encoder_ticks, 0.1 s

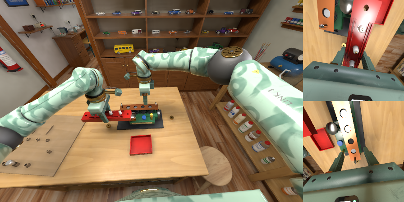R joints 102 1 -111 61 -99 90 -59, 537 2 192, -1 0 -100, 100 -2 -1, 60. L joints 63 39 -57 110 124 -139 23, 436 192 186, 0 0 -100, -100 3 0, 48. Torso joints 394. Base. Camera 129 -5 592, 69 -5 -72, -7 -100 0
3211,2056,780,2743,922,3074,1380,60,2761,2493,1404,3304,3457,462,2307,48,394,0,0,2048

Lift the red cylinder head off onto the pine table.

3199,1996,784,2684,925,3080,1382,60,2672,2544,1446,3346,3394,494,2250,37,394,0,0,2048
